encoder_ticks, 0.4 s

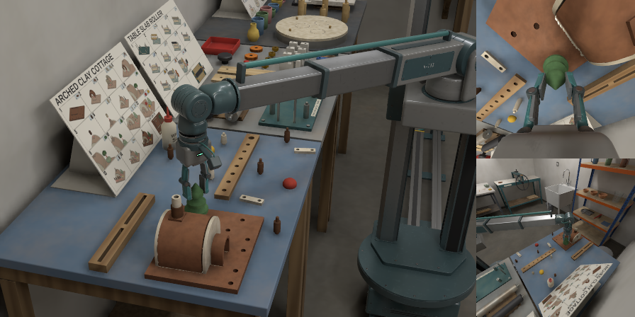R joints 39 96 239 239 0 -96 -90, 777 -583 100, 0 0 -100, 78 -62 0, 34. Torso joints 592. Base. Camera 1973 -141 942, -83 -23 -51, -27 96 0
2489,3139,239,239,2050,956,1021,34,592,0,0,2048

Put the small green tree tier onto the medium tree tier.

2489,3134,238,238,2050,961,1021,0,592,0,0,2048
